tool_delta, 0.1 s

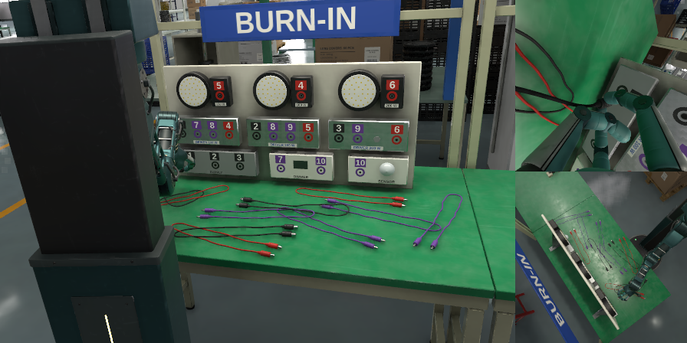R -306 592 1473, 8 70 71, 32 -69 64, 22, tips 0 30 106, 12 7 149, -13 7 150. Base. Camera 676, -3 39 92, 100 7 0

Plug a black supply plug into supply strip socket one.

R500499500500500500485i479488486m520488486 B500500500
